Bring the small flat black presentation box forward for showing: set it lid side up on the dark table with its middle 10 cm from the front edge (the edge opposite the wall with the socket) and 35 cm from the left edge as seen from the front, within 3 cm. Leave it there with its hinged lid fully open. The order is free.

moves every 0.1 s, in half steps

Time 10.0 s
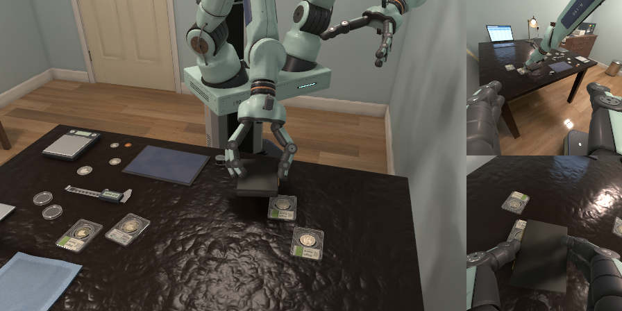C533 R511627430493575435401490498079t500445677i515539678m485553678e504511535 L581582516428538442434488574152t500592677i515409678m485409678e614502625

R519516557500494500500t500505500e475484513
R521522558500494500500e475488507
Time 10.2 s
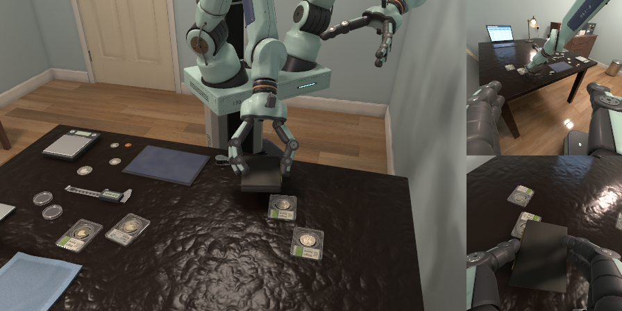C533 R514629436495575434401489496080t500444677i515541678m485553678e502509536 L581582516428538442434488574152t500592677i515409678m485409678e614502625

R522530562500496500500t500507500i500500499m500488500e482494500
R519534551500498500500t500509499i500498499m500487499
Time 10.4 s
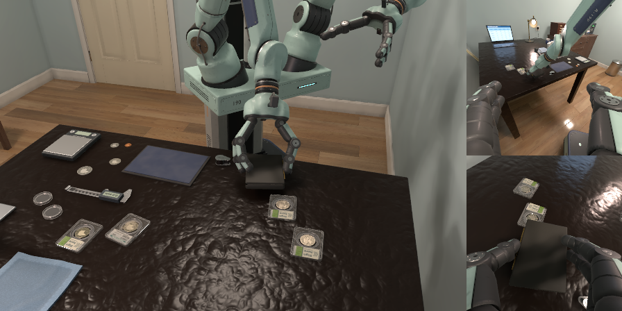C533 R517634444496575434401489495080t500444677i515540677m485553678e499508536 L581582516428538442434488574152t500592677i515409678m485409678e614502625

R513536533t500510499m500486499
R507530517
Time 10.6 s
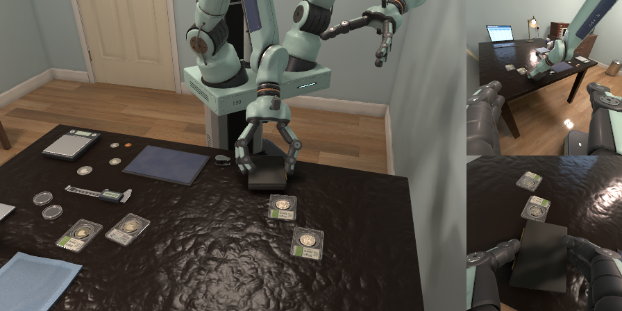C533 R517637446496575434401489494079t500445676i515540677m485553678e499509535 L581582516428538442434488574152t500592677i515409678m485409678e614502625

R500518506m500487499
R500508503t500508500m500488499
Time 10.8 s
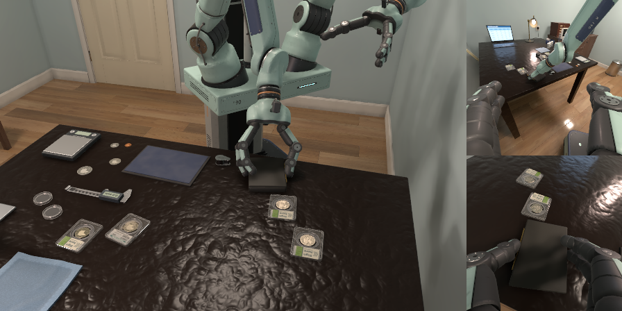C533 R517638446496575434401489494079t500445676i515540677m485553678e500510534 L581582516428538442434488574152t500592677i515409678m485409678e614502625

Rt500507500i500501500
Rt500506500i500502501m500489500
hold
R500500500
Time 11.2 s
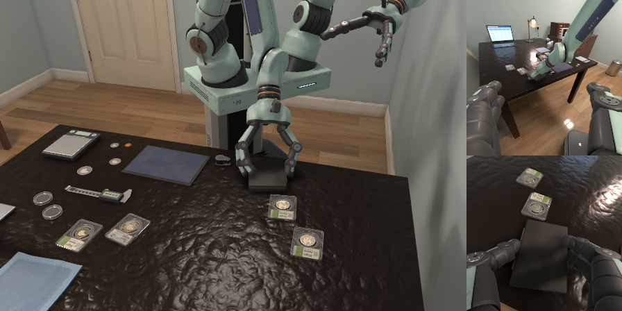C533 R518638446496575434401489494080t500445676i515541678m485553678e500510534 L581582516428538442434488574152t500592677i515409678m485409678e614502625

hold
hold
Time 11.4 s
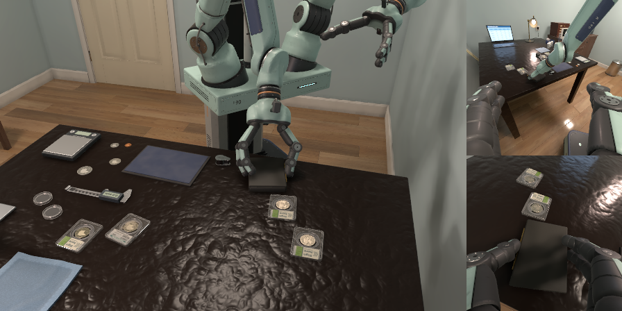C533 R518638446496575434401489494080t500445676i515542678m485553678e500510534 L581582516428538442434488574152t500592677i515409678m485409678e614502625

hold
hold
R500500500
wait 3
Rt500504500m500493500 Lt500497500i500503500m500503500
Rt500501500m500498500 Lt500494500i500506500m500506500
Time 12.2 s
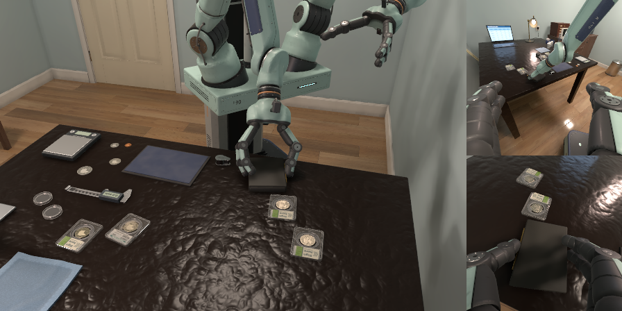C533 R518638446496575434401489494080t500445676i515542678m485554678e500510534 L581582516428538442434488574152t500590677i515412678m485412678e614502625

Rt500499500m500501500 Lt500491500i500509500m500509500
Ri500501500 Lt500490500i500510500m500510500
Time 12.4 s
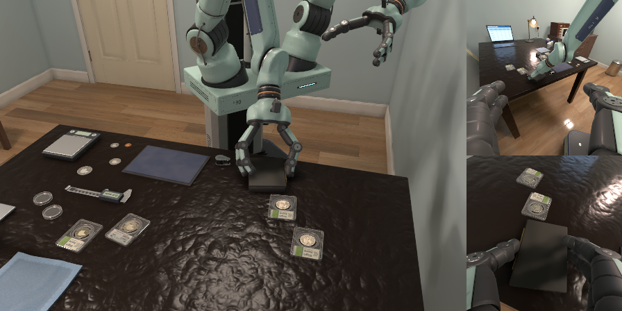C533 R518638446496575434401489494082t500444676i515542678m485555678e500510534 L581582516428538442434488574144t500584677i515418678m485418678e614502625

Rt500499500i500502500m500501500 Lt500490500i500510500m500510500
Rt500499500m500501500 Lt500492500i500510500m500510500
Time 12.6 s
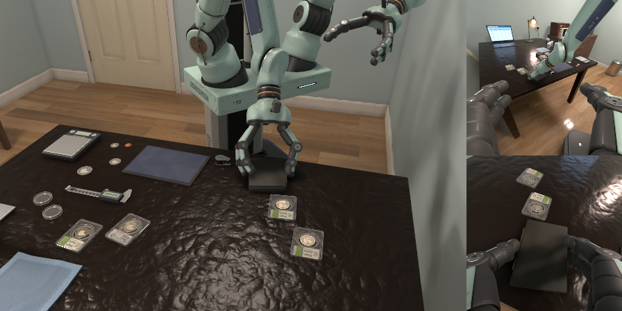C533 R518638446496575434401489494083t500443676i515543678m485556678e500510534 L581582516428538442434488574131t500577677i515424678m485424678e614502625

Rt500496500i500505500m500504500 Lt500494500i500504500m500504500
Rt500493500i500510500m500507500 Lt500494500i500504500m500504500
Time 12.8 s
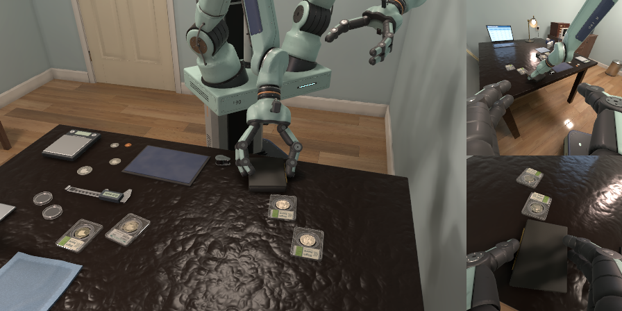C533 R518638446496575434401489494087t500441676i515545678m485557678e500510534 L581582516428538442434488574124t500574677i515427678m485427678e614502625

Rt500491500i500517500m500510500 Lt500499500i500501500m500501500
Rt500490500i500520500m500511500 Lt500496502i500508501m500508501
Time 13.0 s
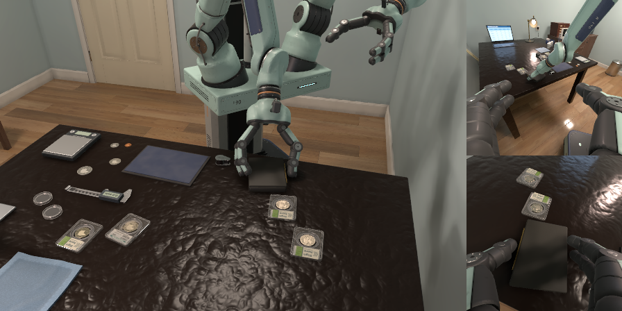C533 R518638446496575434401489494102t500435676i515555678m485564679e500510534 L581582516428538442434488574121t500572677i515429678m485429678e614502625

Rt500489500i500518500m500511500 Lt500503500i500501500m500501500
Rt500489500i500515500m500511500 Lt500499499i500502499m500502499
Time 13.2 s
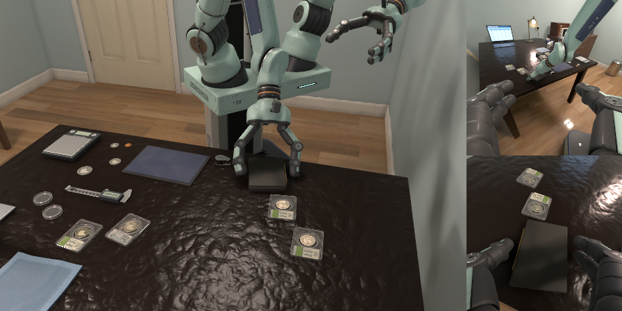C533 R518638446496575434401489494118t500428677i515567678m485571679e500510534 L581582516428538442434488574118t500572678i515432679m485432679e614502625

Rt500489500i500512500m500511499 Lt500496500i500503500m500503500
Rt500489500i500511500m500511499 Lt500501499i500499499m500499499
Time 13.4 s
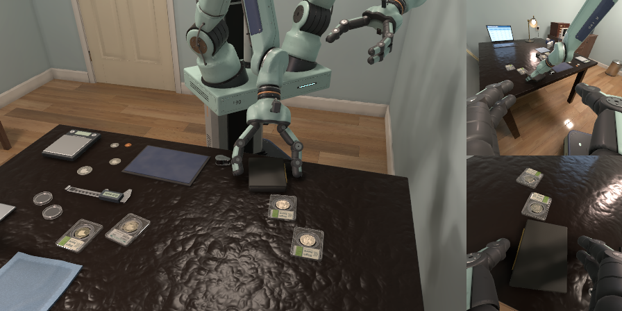C533 R518638446496575434401489494132t500422677i515574678m485577678e500510534 L581582516428538442434488574115t500570677i515433678m485433678e614502625

Rt500486500i500511500m500511500 Lt500499499i500499500m500499500
Rt500485499i500511500m500509501 Lt500500499
